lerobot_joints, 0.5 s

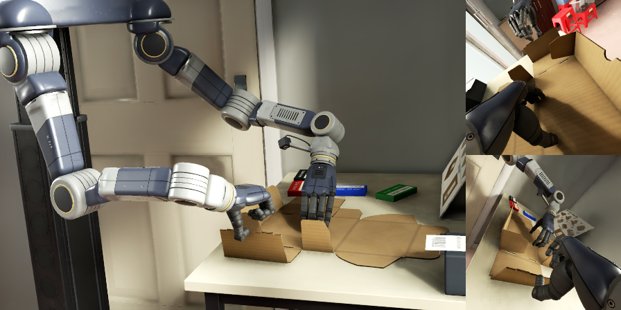R joints 5 25 -1 71 61 -86 -82, 505 -51 74, 8 41 -91, 18 89 42, 28, tips 17 20 107, 15 81 112, 6 44 74, -10 40 66, -22 39 60. L joints 39 50 -70 56 83 -71 -70, 528 167 16, -8 -3 -100, -25 97 -1, 76, tips 13 2 124, 21 -90 126, 3 -88 123, -12 -93 122, -27 -92 108. Torso joints 588. Base. Camera 1124 -1116 498, -52 83 -21, 86 51 -7
{"right_j1.pos": 4.8, "right_j2.pos": 24.6, "right_j3.pos": -0.9, "right_j4.pos": 70.5, "right_j5.pos": 61.3, "right_j6.pos": -85.9, "right_j7.pos": -81.7, "right_grip.pos": 29, "right_thumb_x.pos": 17.2, "right_thumb_y.pos": 19.7, "right_thumb_z.pos": 106.8, "right_index_x.pos": 14.9, "right_index_y.pos": 81.3, "right_index_z.pos": 111.9, "right_middle_x.pos": 5.8, "right_middle_y.pos": 43.9, "right_middle_z.pos": 74.5, "right_ring_x.pos": -10.2, "right_ring_y.pos": 40.0, "right_ring_z.pos": 66.0, "right_little_x.pos": -21.6, "right_little_y.pos": 38.9, "right_little_z.pos": 59.6, "left_j1.pos": 39.1, "left_j2.pos": 49.6, "left_j3.pos": -69.6, "left_j4.pos": 55.9, "left_j5.pos": 83.5, "left_j6.pos": -70.8, "left_j7.pos": -70.5, "left_grip.pos": 79, "left_thumb_x.pos": 13.2, "left_thumb_y.pos": 1.8, "left_thumb_z.pos": 123.7, "left_index_x.pos": 20.7, "left_index_y.pos": -89.9, "left_index_z.pos": 125.7, "left_middle_x.pos": 3.1, "left_middle_y.pos": -87.7, "left_middle_z.pos": 123.0, "left_ring_x.pos": -12.4, "left_ring_y.pos": -92.7, "left_ring_z.pos": 121.6, "left_little_x.pos": -27.2, "left_little_y.pos": -92.5, "left_little_z.pos": 108.0, "t1.pos": 588.1, "forward.pos": 0.0, "left.pos": 0.0, "turn_left.pos": 0.0}

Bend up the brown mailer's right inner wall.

{"right_j1.pos": 4.5, "right_j2.pos": 24.8, "right_j3.pos": -0.9, "right_j4.pos": 69.5, "right_j5.pos": 61.8, "right_j6.pos": -85.3, "right_j7.pos": -82.2, "right_grip.pos": 37, "right_thumb_x.pos": 13.6, "right_thumb_y.pos": 11.4, "right_thumb_z.pos": 111.8, "right_index_x.pos": 15.5, "right_index_y.pos": 81.5, "right_index_z.pos": 111.6, "right_middle_x.pos": 5.8, "right_middle_y.pos": 43.9, "right_middle_z.pos": 74.6, "right_ring_x.pos": -10.2, "right_ring_y.pos": 40.0, "right_ring_z.pos": 66.1, "right_little_x.pos": -21.6, "right_little_y.pos": 38.9, "right_little_z.pos": 60.0, "left_j1.pos": 38.0, "left_j2.pos": 49.1, "left_j3.pos": -69.8, "left_j4.pos": 53.5, "left_j5.pos": 83.7, "left_j6.pos": -70.7, "left_j7.pos": -71.6, "left_grip.pos": 76, "left_thumb_x.pos": 15.3, "left_thumb_y.pos": -3.3, "left_thumb_z.pos": 124.3, "left_index_x.pos": 21.0, "left_index_y.pos": -91.4, "left_index_z.pos": 125.7, "left_middle_x.pos": 3.6, "left_middle_y.pos": -91.6, "left_middle_z.pos": 124.9, "left_ring_x.pos": -12.4, "left_ring_y.pos": -92.4, "left_ring_z.pos": 121.6, "left_little_x.pos": -27.2, "left_little_y.pos": -93.2, "left_little_z.pos": 107.9, "t1.pos": 586.9, "forward.pos": 0.0, "left.pos": -0.2, "turn_left.pos": 0.0}
